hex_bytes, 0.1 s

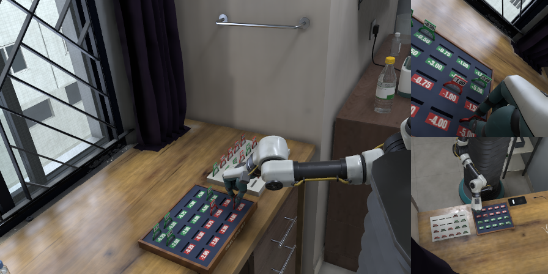R 23 728 899, -5 100 4, -78 -7 62, 0, tips 15 39 125, 16 54 126, 7 44 66, -10 41 59, -22 41 53. Base. Camera 1531, -4 50 87, 100 9 0

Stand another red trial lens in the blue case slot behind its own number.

800800800800800800FFF7FD7E28017FC81F803800800800800800800800800800800800800
